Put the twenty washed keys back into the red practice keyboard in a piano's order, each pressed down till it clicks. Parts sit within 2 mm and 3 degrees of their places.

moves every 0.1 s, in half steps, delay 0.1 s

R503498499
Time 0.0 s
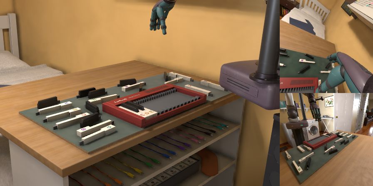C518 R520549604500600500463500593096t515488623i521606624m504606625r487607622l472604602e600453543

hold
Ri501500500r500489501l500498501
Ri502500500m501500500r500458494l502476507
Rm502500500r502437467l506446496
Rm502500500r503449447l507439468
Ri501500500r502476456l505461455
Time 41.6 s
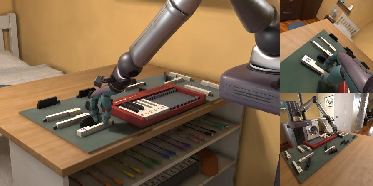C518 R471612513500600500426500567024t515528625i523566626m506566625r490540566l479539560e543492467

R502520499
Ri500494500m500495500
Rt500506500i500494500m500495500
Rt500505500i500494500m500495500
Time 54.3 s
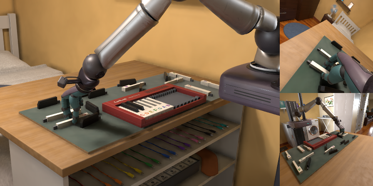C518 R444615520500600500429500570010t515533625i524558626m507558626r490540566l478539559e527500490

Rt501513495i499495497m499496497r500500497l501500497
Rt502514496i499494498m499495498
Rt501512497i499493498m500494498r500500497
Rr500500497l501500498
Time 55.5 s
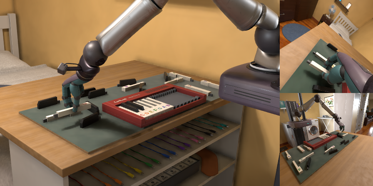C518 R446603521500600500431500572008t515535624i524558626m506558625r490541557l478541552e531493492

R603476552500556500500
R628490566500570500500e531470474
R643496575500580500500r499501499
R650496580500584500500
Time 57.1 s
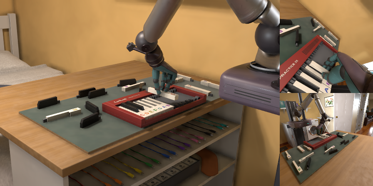C518 R523602563500600500569500573008t515535624i524558626m506558625r490542556l478542551e539480497

R505520501
R504510502
R503504501
hold
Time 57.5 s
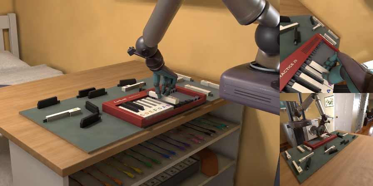C518 R524605563500600500569500572008t515535624i524558626m506558625r490542556l478542551e536483498

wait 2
R502500503501500502500
R500502507
R500504507500500500500
R499506505496500498500
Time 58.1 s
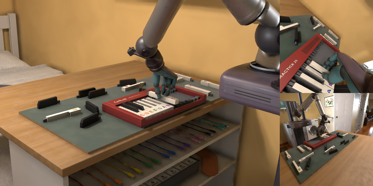C518 R524606563500600500569500572008t515535624i524558626m506558625r490542556l478542551e536483498

R499510503
R501512502
R502510499
R503506498t501509497i499495498m500496498r500501500
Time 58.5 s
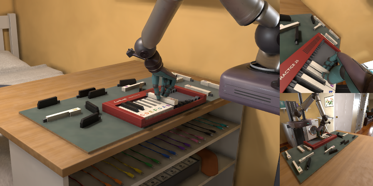C518 R523607564501600499569500572008t515535624i524558626m506558625r490542556l478542551e535484499

Rt500503499i500498499m500499499r500501500
Rt500499500i500501500m500501500r500499500
Rt500497500i500503500m500503500r500499500
Rt500495500i500505500m500505500
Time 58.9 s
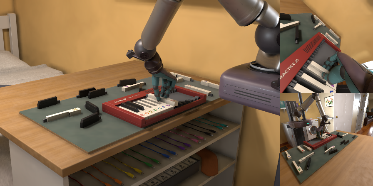C518 R523608564501600499569500572010t515534624i524558626m507559625r490543556l478542551e534485499

hold
Ri500503500
Rt500498500
Rt500498500
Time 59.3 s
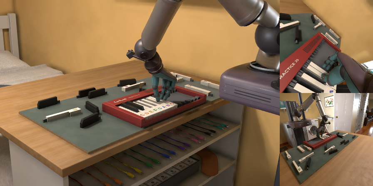C518 R523608564501600499569500572019t515530624i524563625m507564625r490542556l478542551e534485499

Rt501500500i500501500r500500502l500499501
R503500501t500501500r500500504l501498503
Rr500499503l501498506
Rr500499506l500500504
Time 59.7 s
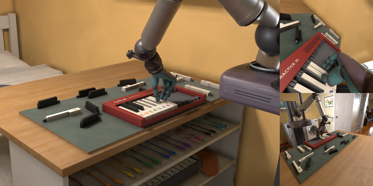C518 R523608564501600499569500572020t515529624i524564625m507564625r490541559l478540553e534485499

Rl500500503
Rr500500504l500500502
R503496501r500500502l501499502
R503492501
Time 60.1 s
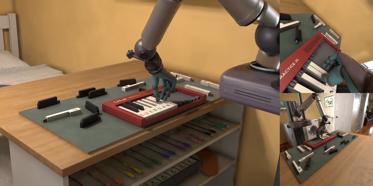C518 R523608564501600499569500572020t515529624i524564625m507564625r490541564l478540558e534485499

R509488495t500499500i500495500m500495500r500500502l501499502
R521486485
R532488476503500501500i499494500m500495500r500500501l500500501
R538494470i499494500m500495500
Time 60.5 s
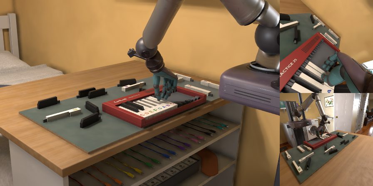C518 R525607563501600499569500572017t515528624i524560626m507560625r490540566l479539560e536484499

R535500472i500494500m500495500
R525506480501500502500i500494500m500495500
R515512491i500494500m500494500
R509520495t500504500i500498499m499498499
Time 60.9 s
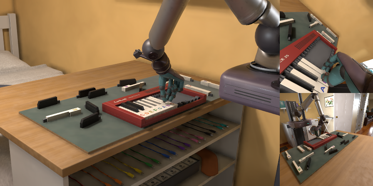C518 R530607558500600500569500572011t515528624i524553626m507554626r490540566l479539560e538482494

R506526499t501509498i499496498m499497498r500500498l500500498
R504528500t500506500i500499499m500499500r500500499l501500500
R503530498t500505500r500500501
Rr500500501l500500501
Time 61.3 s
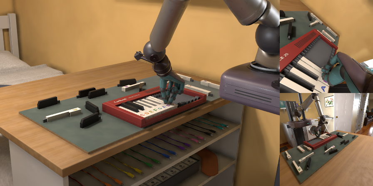C518 R530609558499600500569501572001t515532624i523546624m506551624r490540565l479539559e537483494

Rt500504501i501504501m500500501
Rt500505500
Rt500506500
Rt500507500
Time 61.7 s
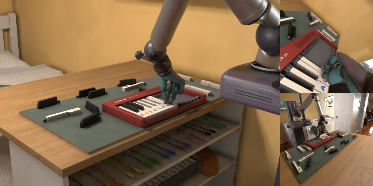C518 R530608558498600499569502572000t515533625i523546624m506550625r490540566l478539560e537483495

R504528500
R505518501t500508500
R504502502t500509499
R507468508503496493500t500507498i501502500m500498499
R509436518505488492500t500509497i501504501r500500499l501500499
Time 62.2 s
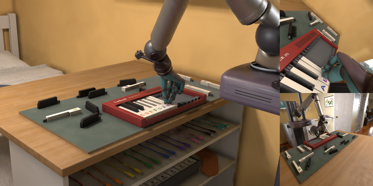C518 R530608558498600499569502572000t515535626i523547624m506551625r490540566l478539560e538482495

R511424542508470493500t500497500i502511503m500508502e543454490
R517438567512448493500t500478501i504530504m501528503e532468490
R524466598518426491500t500466501i503537502m500539501r500500501
R528484616523410491500t500468499i500532499r500500501l500500501
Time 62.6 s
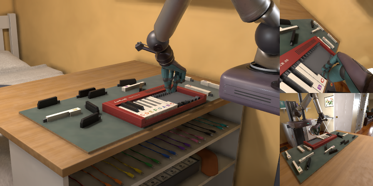C518 R532598564502600503558497582009t515534625i524556627m507559627r490540565l479539559e543476494

R531496619524406493500i498519497m499518497
R531500607521412497500i498511497
R529500599520416498500m500503499e401700447
R528498597520418502500e400708504
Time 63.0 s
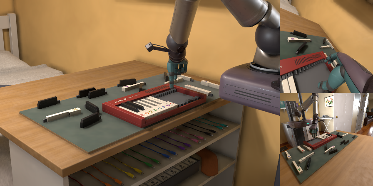C518 R536597584501599516510484598073t515503625i524589626m506591625r490540566l479539560e535488486

R528496605522416506500e409676589
R529496611522414510500e428630671
R532498616523412512500e454606730
R532506604521422511500e482594727
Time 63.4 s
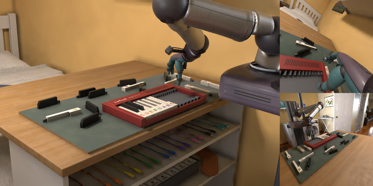C518 R539597601490597524464474590076t515501624i524592625m506592625r490540566l479539560e520517496

R529516580516438511500e502582687
R521526550510458508500e515570631
R513532525
R509530511
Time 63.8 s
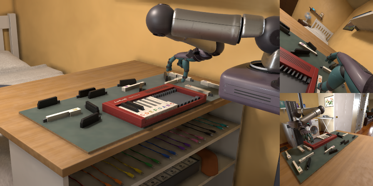C518 R543599616476593526435464567076t515501624i524592625m506592625r490540566l479539560e518531528

R504522502
R503512501
hold
R503502501
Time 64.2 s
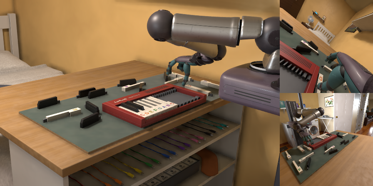C518 R543603617474593526433463564076t515501624i524592625m506592625r490540566l479539560e519535532

hold
hold
hold
R503504501501498502500
R503510501
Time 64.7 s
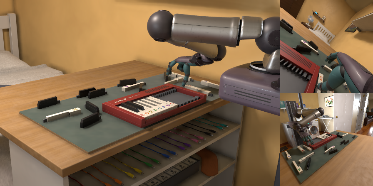C518 R543604618474593526433463564076t515501624i524592625m506592625r490540566l479539560e519535532

R503520501
R503526501
R503530501
R503530501
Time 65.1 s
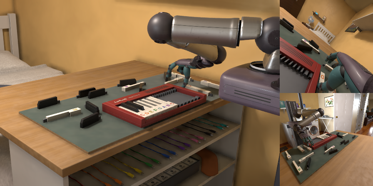C518 R544607618473593526433462564076t515501624i524592625m506592625r490540566l479539560e520537534

R502526499e502520503
R503522501e503518505
R504514502e504514507
R506506506e505512509
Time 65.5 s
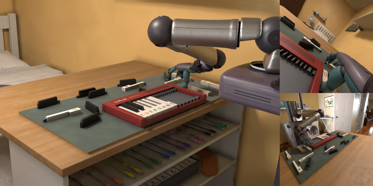C518 R543612618473593526433462564075t515501624i524592625m506592625r490540566l479539560e520540535

R513502511
R517500518
R517500518
R513498513
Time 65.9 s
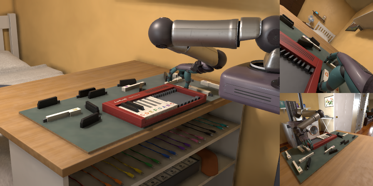C518 R545612620473593526433462564075t515501624i524592625m506592625r490540566l479539560e521541537

R508494505
R502488499
R501476497
R501464497
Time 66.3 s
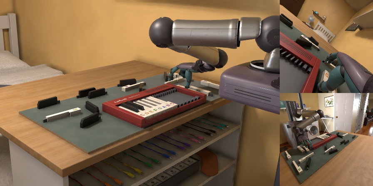C518 R546611621473593526433462564075t515502624i524592625m506592625r490540566l479539560e521541539

R502460499e495480496
R502464499498500501500e496482498
R502474499
hold
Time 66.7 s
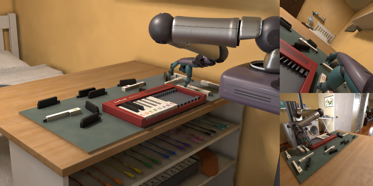C518 R546605621473593526433462564075t515502624i524592625m506592625r490540566l479539560e521538538

hold
R503498501
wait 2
Re502480508
Re508446521
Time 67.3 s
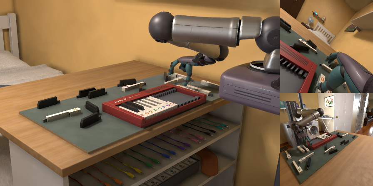C518 R546604621472593526433462564075t515502624i524592625m506592625r490540566l479539560e521537538

Re521416539
Re530398547
Re539394549
Re546396549
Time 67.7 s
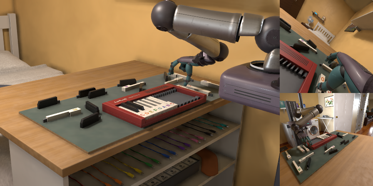C518 R546604621472593526433462564075t515502624i524592625m506592625r490540566l479539560e523526543

Re553402550
Re558408550
Re556422543
hold
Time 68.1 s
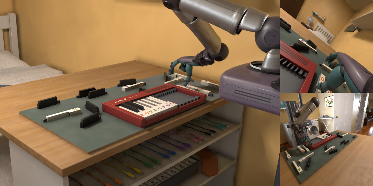C518 R546604621472593526433462564075t515502624i524592625m506592625r490540566l479539560e531509551

hold
hold
hold
R502496499
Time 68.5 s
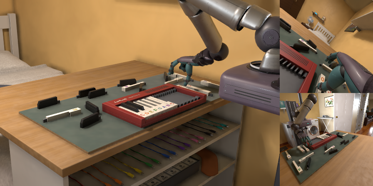C518 R546604621472593526433462564075t515502624i524592625m506592625r490540566l479539560e536503554

R502494499
R502492499500498500500
R503494501499492498500t500506500i500494500m500494500
R505496501497476495500t500512500i500488500m500488500
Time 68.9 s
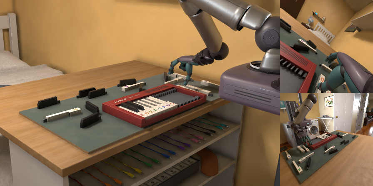C518 R546603621472593525432463564075t515502624i524592625m506592625r490540566l479539560e536502554

R510498501495456491500t500512500i500488500m500488500
R514498501492432486500t500511500i500488500m500488500
R519498500490412480500t500510500i500488500m500488500
R522498498491398473500t500509500i500488500m500488500
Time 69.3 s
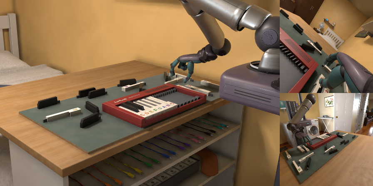C518 R547603621472595515416469543046t515515624i524577625m506577625r490540566l479539560e539504559

R524498497494390471500t500509500i500489500m500489500e512554544
R523498496498388469500t500510500i500495500m500495500
R522498494502388468500t500503500i500497500m500496500
R519498493505398474500t500504500e497534511
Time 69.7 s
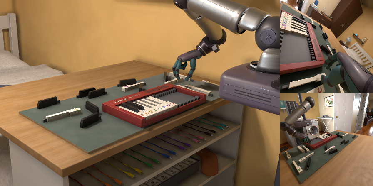C518 R551603620485599499402485484024t515527625i524565625m506565625r490540566l479539560e541511566

R518500494508412479500t500502499i500497499r500500499l500500499e501514506
R511504496507434484500t501507498i499496499m500497499r500500498l500500498e499508503
R508508498506456490500t500502500i500499500m500499500r500500499l500500499
R503514498t500505499i500498500m500497499r500500499l500500499
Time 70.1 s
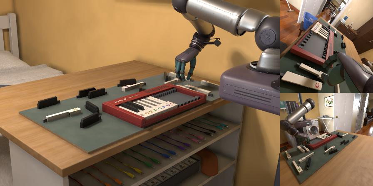C518 R554604619498600499420498440016t515531623i523562625m506563625r490540565l479539559e541515568

R503516498t500508498i500496499m500496499r500500497l501500498
R503514498t500498501i500502501m500502501r500500501l500500501
R502508499i500503501
Rm500504501l500500502
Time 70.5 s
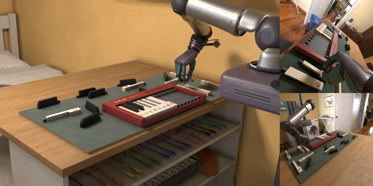C518 R554606619500600500424500435012t515534623i523561625m506562625r490540564l479539558e540517568

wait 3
R502500499
hold
R501502497
hold
hold
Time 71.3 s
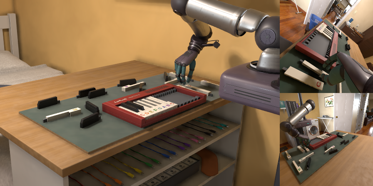C518 R554607619500600500424500435019t515530625i523563626m506564625r490540566l479539559e540517568

hold
R508508493500498500500
R513518487
R514528485
R512534486
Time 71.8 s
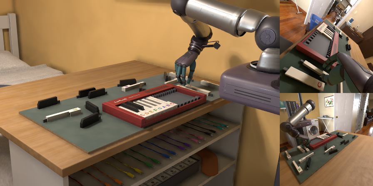C518 R555608618500600500425500434019t515530625i523563626m506564625r490540566l479539559e540518568

R510534489
R506528494t500506500i500494500m500495500
R502518496
R501512497t500506500i500494500m500495500
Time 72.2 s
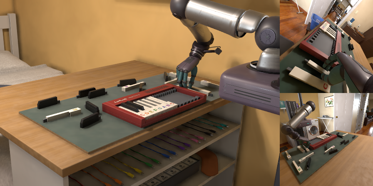C518 R556614616500600500425500434017t515531625i524562626m506563625r490540566l479539559e540521569

Rt500501500m500495500
Ri500499499m500495500
Rt500507498i499496499m500499499
Rt501513496i499494498m500498498r500500498l500500498
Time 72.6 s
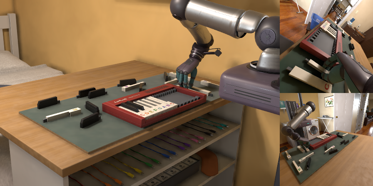C518 R556615616500600500425500434010t515533625i524558626m507558626r490540566l479539559e540522569

Rt501517495i499492498m499496497r500500497l501500497
R502500499i499492497
Rt501515495r500500497l501501497
Rr500500497
Rl500500498
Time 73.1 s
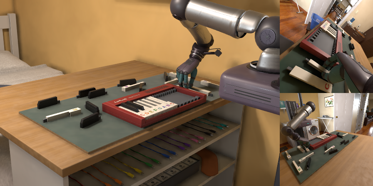C518 R556615616500600500425500434008t515535625i524558626m506558625r490540563l479539556e540522569

Rr500500497l500500498
R502492499
R502480499t502514495r500501497l500501498
R502454499500502500500
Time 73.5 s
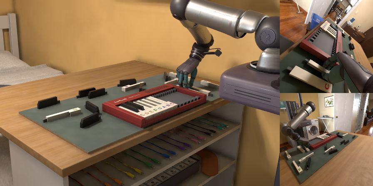C518 R556615616500600500425500434008t514535625i524558626m506559625r490540559l479540553e540522569

R501424497500504500500
R498412492501514502500m500494497r499501499l500501499
R493424481500528500500e491444466
R486450469500550500500e482452455
